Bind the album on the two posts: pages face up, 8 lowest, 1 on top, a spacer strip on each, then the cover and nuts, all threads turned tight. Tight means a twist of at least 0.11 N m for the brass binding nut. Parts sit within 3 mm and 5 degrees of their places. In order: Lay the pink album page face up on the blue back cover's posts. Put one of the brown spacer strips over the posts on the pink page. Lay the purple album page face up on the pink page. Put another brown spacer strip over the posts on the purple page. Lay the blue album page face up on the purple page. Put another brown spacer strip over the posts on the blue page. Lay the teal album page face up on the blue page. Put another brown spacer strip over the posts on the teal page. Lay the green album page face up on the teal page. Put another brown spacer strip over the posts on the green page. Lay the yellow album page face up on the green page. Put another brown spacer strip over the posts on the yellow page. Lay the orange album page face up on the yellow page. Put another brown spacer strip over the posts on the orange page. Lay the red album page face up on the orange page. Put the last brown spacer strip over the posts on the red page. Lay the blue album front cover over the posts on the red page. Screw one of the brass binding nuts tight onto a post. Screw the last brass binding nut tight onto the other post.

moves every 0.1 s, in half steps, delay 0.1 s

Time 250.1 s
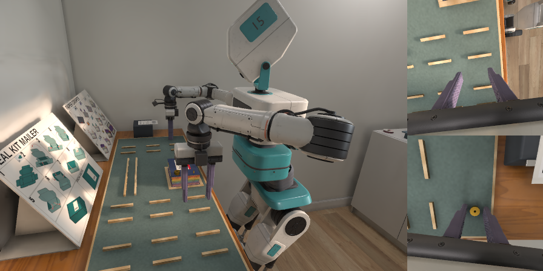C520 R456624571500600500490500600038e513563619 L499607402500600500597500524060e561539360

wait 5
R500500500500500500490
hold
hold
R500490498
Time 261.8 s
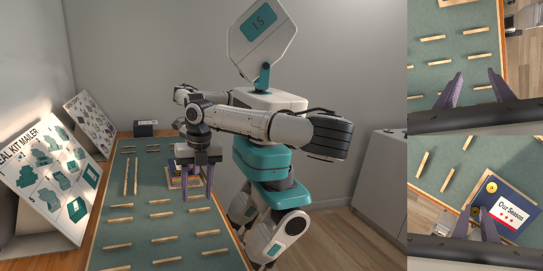C520 R494612452500600500447500585021e477551525 L498607402499600500597500524060e561539360

R500500500500610500500
R500500500500582500500
R500500500500554500500
R500500500500542500500
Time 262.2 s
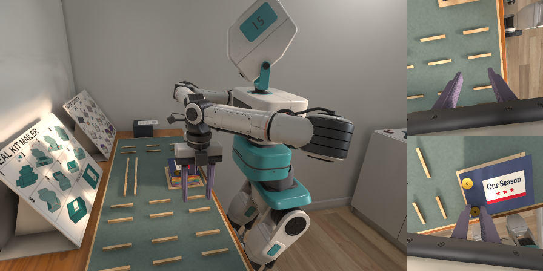C520 R494612452500600500521500598021e478549525 L499607402500600500597500524060e561539360

R500500500500538500500
R500500500500538500500
R500500500500544500500
R500500500500570500500
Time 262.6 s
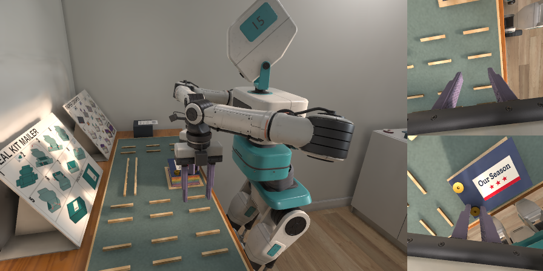C520 R494612452500600500550500587021e478548526 L499607402500600500597500524060e561539360

R500500500500598500500
R500500500500612500500
R500500498500616500500
R498500498500616500500
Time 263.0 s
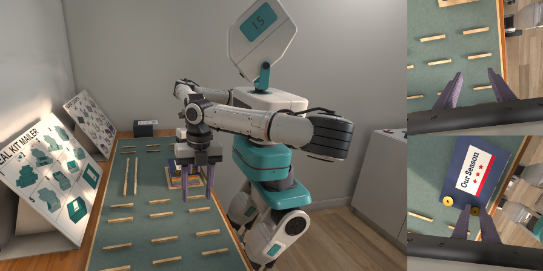C520 R494612452500600500593500536021e478546526 L499607402500600500597500524060e561539360

R498500500500616500500
R498500500500616500500
R498500500500616500500e508474501
R498500500500616500500
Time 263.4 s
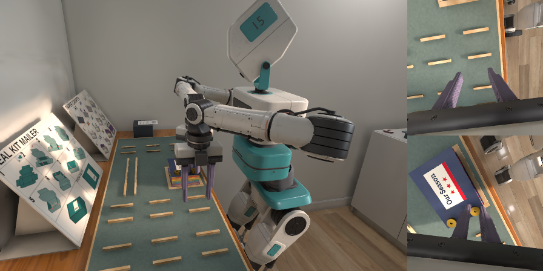C520 R494612452500600500587500451021e479542526 L499607402499600500597500524060e561539360

R498500500500616500500
R498500500500614500500
R500500500500614502500
R500500500500616502500
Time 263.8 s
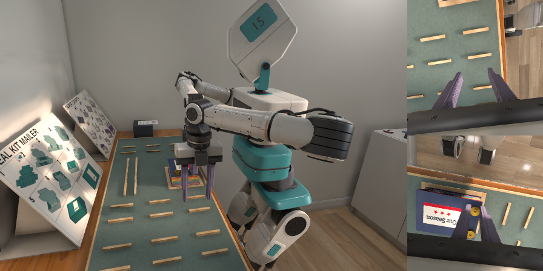C520 R494612452501600500528500404020e481537526 L499607402500600500597500524060e561540360

R498500500500614500511
R498500500500604500500
R498500500500580500500
R500500500500514500500
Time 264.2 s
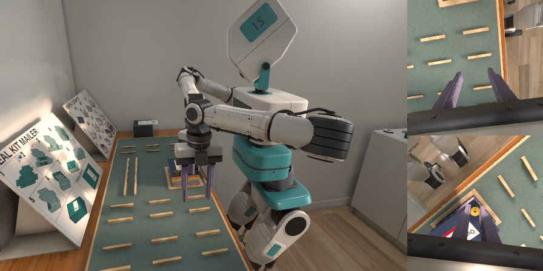C520 R494612452500600500445500416020e483532526 L499607402499600500597500524060e561540360

R502500500500446500500
R502500500502406500500
R500500500500390500500
R500500500500384500500
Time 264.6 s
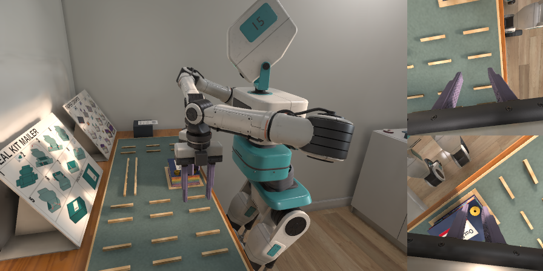C520 R494612452500600500459500409031e482534525 L498607402500600500597500524060e561540360

R500500500500384500500
R500500500500384500500
R500500500500384500500
R500500500500386500500
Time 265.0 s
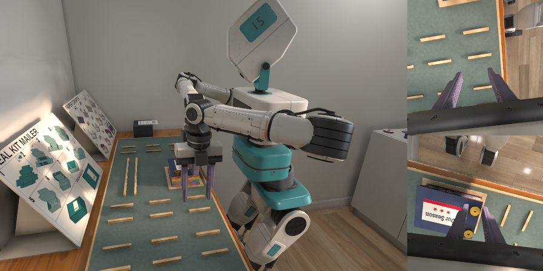C520 R494612452500600500534500406031e480539526 L499607402499600500597500524060e561540360

R500500500500386500500
R500500500500384500500
R500500500500384500500
R500500500500384500500
